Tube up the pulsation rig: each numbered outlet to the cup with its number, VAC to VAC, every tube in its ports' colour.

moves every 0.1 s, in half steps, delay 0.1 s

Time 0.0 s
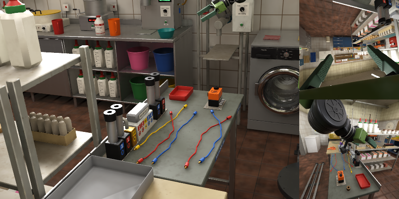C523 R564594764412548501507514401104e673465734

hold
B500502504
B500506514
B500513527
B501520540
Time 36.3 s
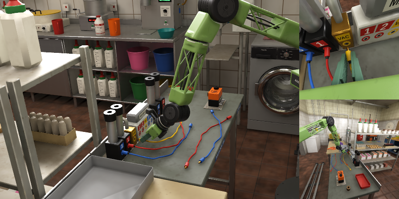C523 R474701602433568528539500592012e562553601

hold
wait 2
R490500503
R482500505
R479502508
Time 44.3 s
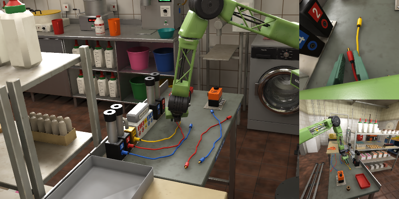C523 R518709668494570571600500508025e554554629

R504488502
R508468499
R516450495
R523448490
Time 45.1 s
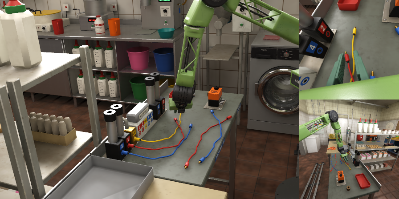C523 R523696666494571570600500508025e561541628

hold
hold
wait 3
R500500498
hold
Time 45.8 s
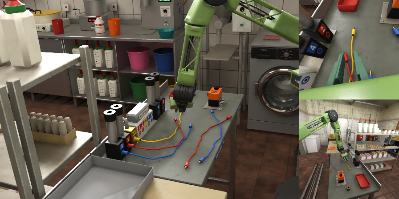C523 R524696666494571570600500508025e561541628

hold
hold
R488518505500494500500
R477536508500490500500
R471546510500488500500
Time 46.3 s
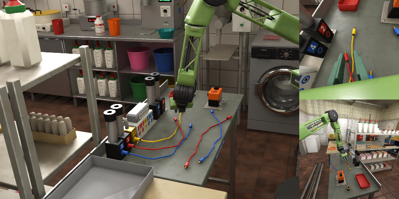C523 R523697666493571570599500510025e561542628

R475544508500490500500
R482538505500492500500
R490530503
R494516498500498502500
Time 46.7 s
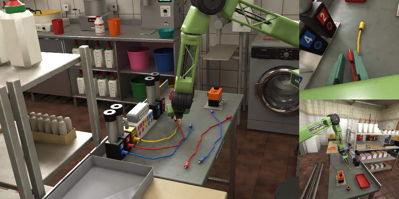C523 R517707668488571570599500517025e556550629

R494508494
R496510494
R498512498500500500475
R500510500
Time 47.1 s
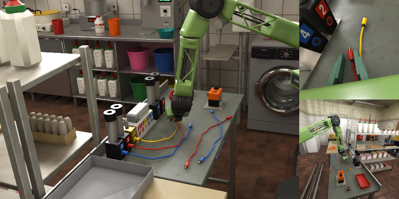C523 R516709667487571570598500518025e554553628

hold
R500502500
hold
hold
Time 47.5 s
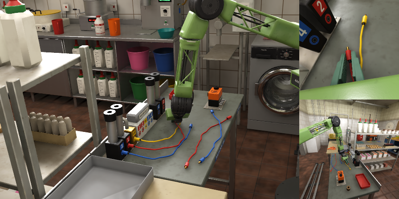C523 R516711667487570570598500518014e554555628

hold
hold
R500476496500498500500
R497448488500494500500
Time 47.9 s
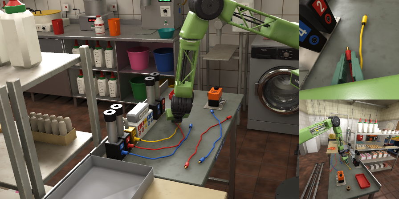C523 R516711667487570570598500518013e554555628

R486426469500484500500
R470422446500472500500
R456432423500462500500
R447448408500452500500
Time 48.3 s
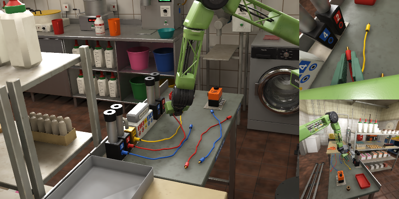C523 R513697660479570568595500530013e561542625

R442468400500448500500
R444482398500448500500
R442494398498446500500
R440504400498446500500
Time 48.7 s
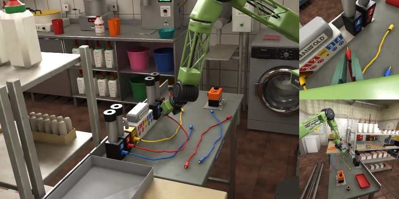C523 R502689642459570558581500559013e568536615

R440514404498448502500
R443526412500454502500
R449542438500464500500
R453552464498476500500
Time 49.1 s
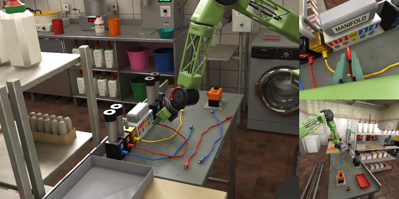C523 R488691618438570536549500587013e567539610

R463546487498488500500
R474536502
R486520505500498500500
hold
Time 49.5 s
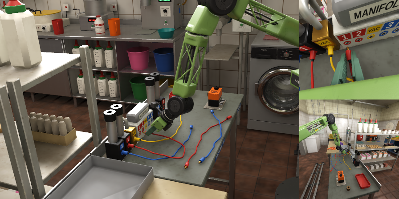C523 R480700614435570528539500592013e562548609

hold
hold
R498502502500500506500
R494502504503500510500
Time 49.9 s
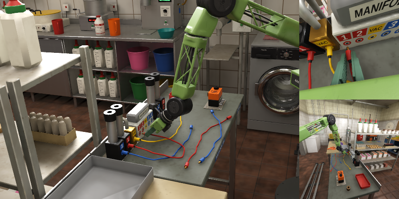C523 R479701614435570528539500592013e561549610

R490500505
R488498505
R485498507
R479502510
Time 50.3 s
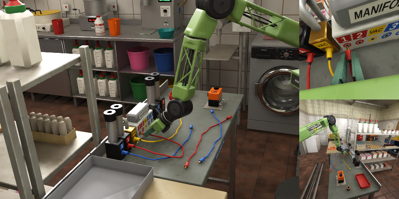C523 R478701615432567529539500592013e561551610

R477502510500500502500
R477500510
R475500510502500504500
R471500510502500506500
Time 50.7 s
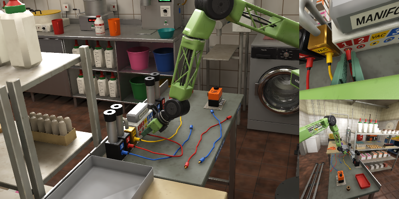C523 R475701616432567529539500592013e560552611

R475500508
hold
hold
R490500503500500502500
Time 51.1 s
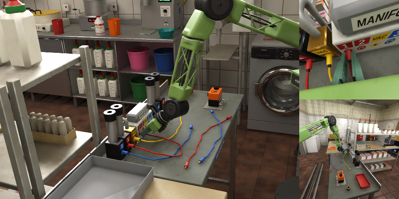C523 R474701617431567529539500592013e559552612

R502500498500500500500
R504500498
hold
R504500502
hold
R504500500500500500511
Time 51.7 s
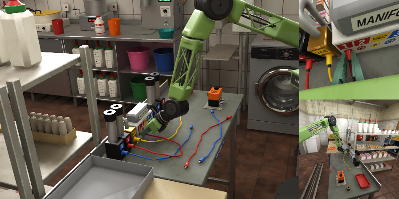C523 R474701617431567529539500592013e559552612

R502500500
R500500502
hold
R504498500500502498500
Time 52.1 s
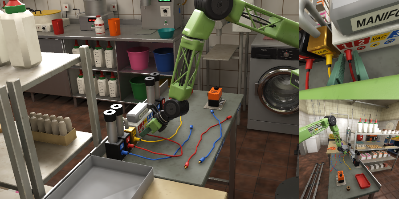C523 R474701617431567529539500592024e559552612

R522478498500504498500
R540458503500508500500
R565448533498522500500
R584454568498538498500
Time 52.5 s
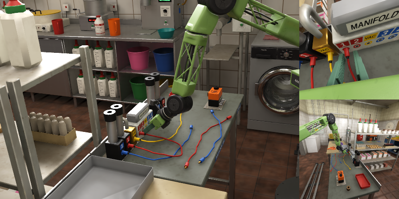C523 R480695618433567532543500590024e562547611

R588464597500550498500
R587478613500556498500
R584492622498558496500
R582498624498560496500
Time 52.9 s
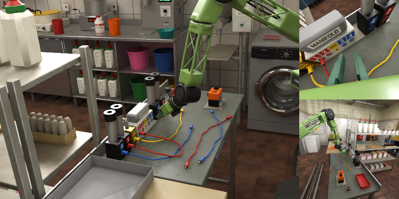C523 R499689639450568553573501568024e567537615

R578502624500560498500
R576506624500560498500
R574512623498560498500
R567516617498556498500
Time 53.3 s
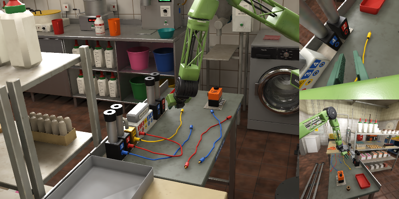C523 R516689666477570568595501531024e565535628

R554522602498548498500
R543524585500540498500
R531524564500530498500
R519522543500520500500
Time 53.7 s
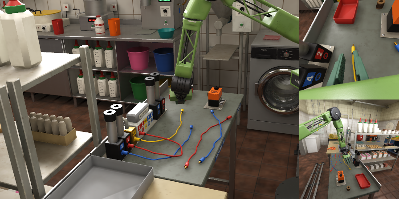C523 R527694686501571570600500498024e561538643

R510512521500512500500
hold
hold
hold
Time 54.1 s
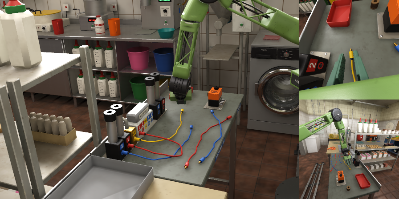C523 R529696690507571570600500490024e559541648

R501522508500506500500
R503544516500512500500
R503556518500514500500
R505552514500512500500
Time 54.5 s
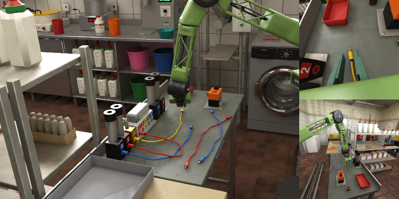C523 R529702693511571569599500484024e556545650

R503544508500508500500
R500534504500504500476
R502516502
R500504500
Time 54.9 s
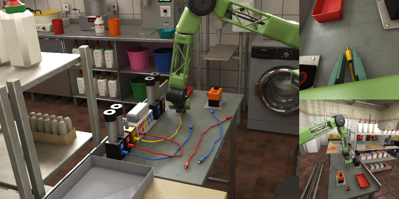C523 R530711694515571569598500479017e551554652

hold
hold
hold
hold
